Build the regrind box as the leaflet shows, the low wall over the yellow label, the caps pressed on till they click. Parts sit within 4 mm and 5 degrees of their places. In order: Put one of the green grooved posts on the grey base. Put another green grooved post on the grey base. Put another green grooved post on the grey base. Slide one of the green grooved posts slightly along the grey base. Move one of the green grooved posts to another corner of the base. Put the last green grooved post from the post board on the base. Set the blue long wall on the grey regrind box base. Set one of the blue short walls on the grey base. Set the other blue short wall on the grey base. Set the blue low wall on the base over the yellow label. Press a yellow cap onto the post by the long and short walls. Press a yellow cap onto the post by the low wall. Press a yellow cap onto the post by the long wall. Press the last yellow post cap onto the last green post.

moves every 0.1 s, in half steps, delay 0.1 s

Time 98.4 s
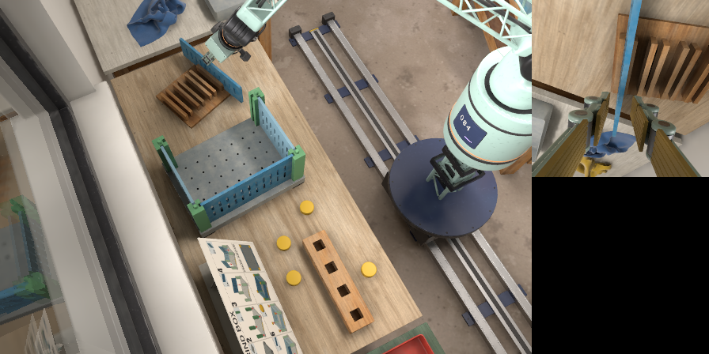C566 R442848519462585536430499428035e548684479

R494524505
R487548509502500499500
R482564514
R482556514
R487546514
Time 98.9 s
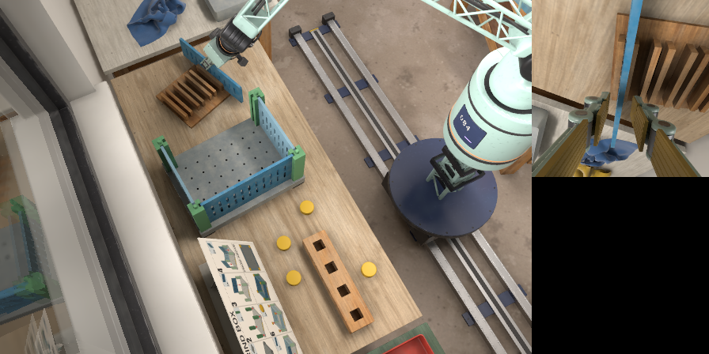C566 R440858521463585537430501429035e544691480

R486542512
R492526506
hold
R500498500
hold
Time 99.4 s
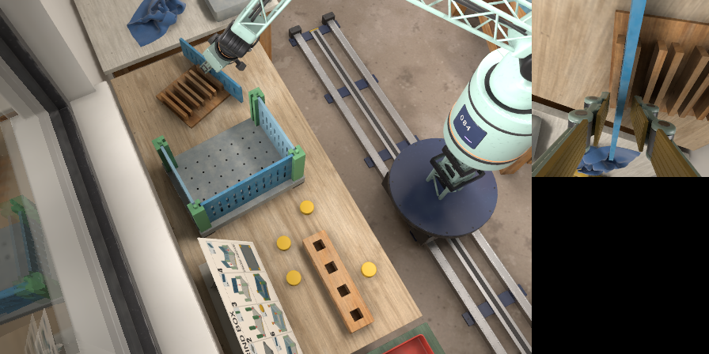C566 R438865523463585537430501429035e540699482

hold
hold
R500500500500500500466
hold
hold
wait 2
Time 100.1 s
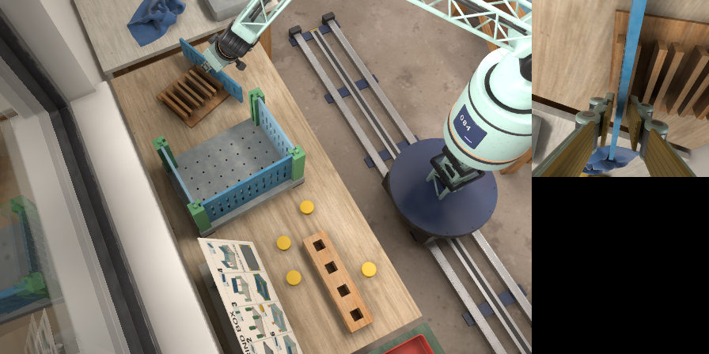C566 R438865523462585537430501429009e540698482

hold
hold
hold
R500470500
R503442501
R517430498
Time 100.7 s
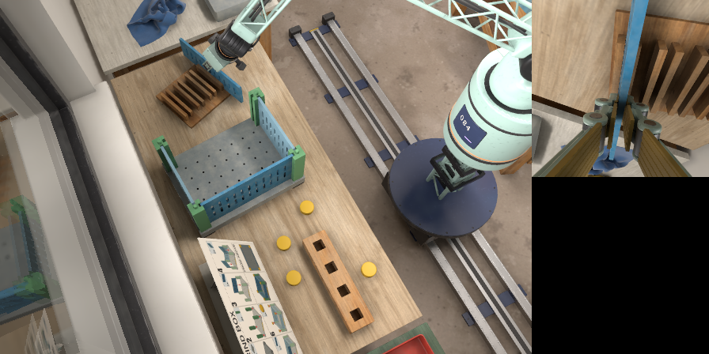C566 R438864523462585538430500429008e540697482

R533444494
R562456488500498500500
R588458483500496500500
R590464482499490498500
R582472484500486496500
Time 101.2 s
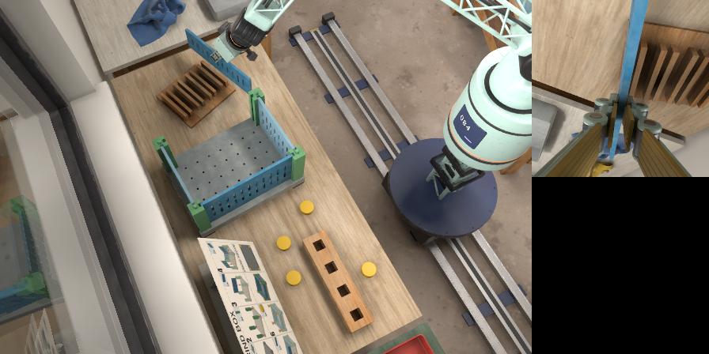C566 R452848520459584536433499426008e553677481

R574478486500484496500
R569478484498482496500
R563480483500482496500
R559480483500482496500
R558480481499480498500
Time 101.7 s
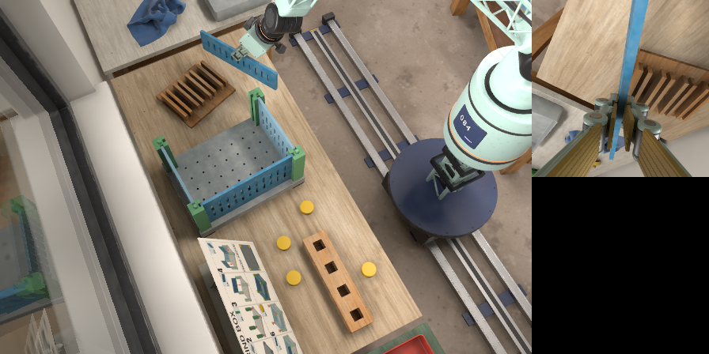C566 R469841516455584529446500416008e563665482

R556478482499478498500
R554478483499478498500
R555476480498478496500
R553474477498476496500
R551472473498474496500
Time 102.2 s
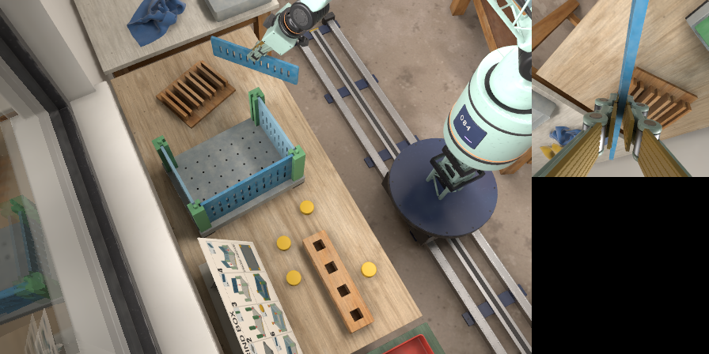C566 R483835511450584520463500407008e573655485

R550466471499474498500
R549460465499472498500
R547454457499470498500
R540450452497470499500
R527448448496470497500
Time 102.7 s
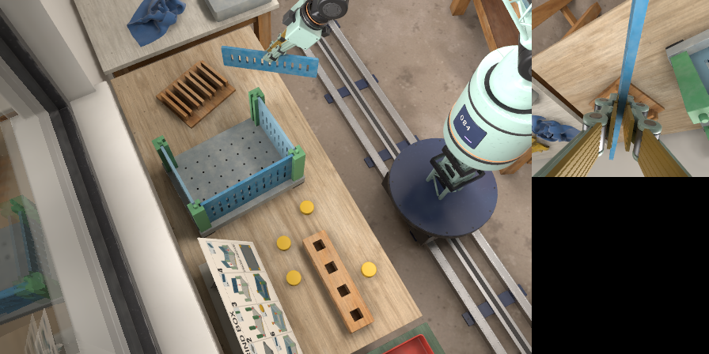C566 R496826502447584508488501401008e587644485

R515448447496472497500
R504450448499476498500
R492454450498478501500
R482458453498480501500
R477460456498482501500
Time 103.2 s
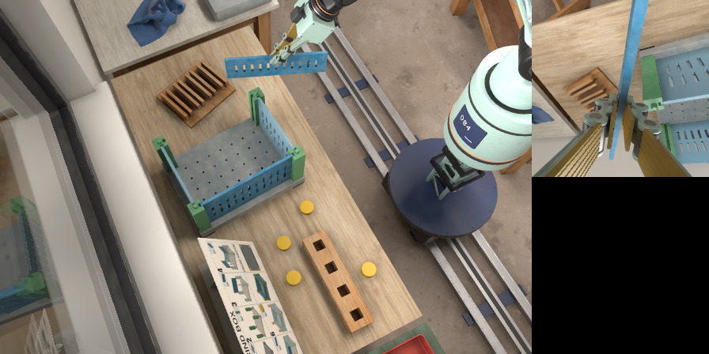C566 R499814490447585496508501400008e596637481

R471460457498484501500
R465462460498484501500
R463464459498484501500
R458464459499484503500
R452464460499484503500
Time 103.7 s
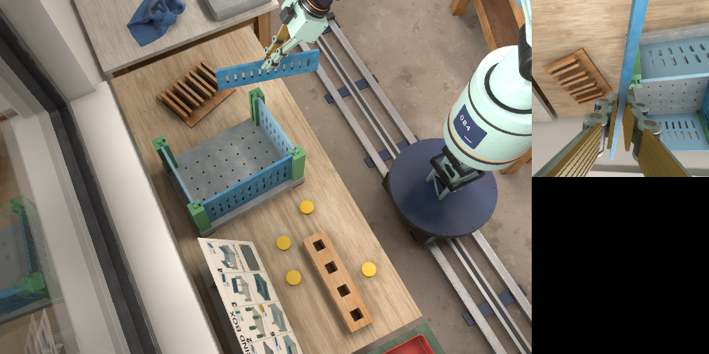C566 R491804477449585488524500403008e599634476

R447464460498484501500
R437464454498480501500
R423462448499478503500
R409466444499476503500
R405472444497476504500
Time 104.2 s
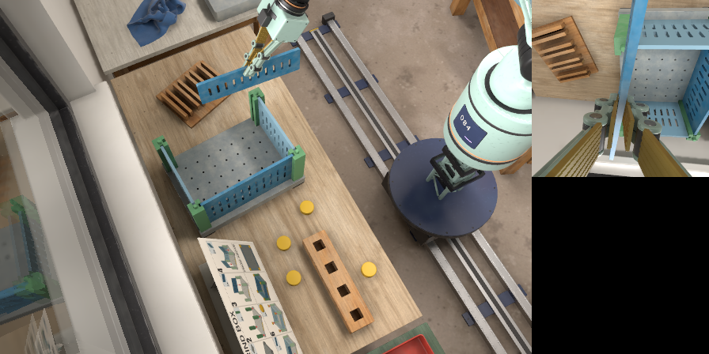C566 R477796467453586480539500408008e596636473

R402484443497482506500
R399498445497492506500
R409522451
R425548460
R449566472
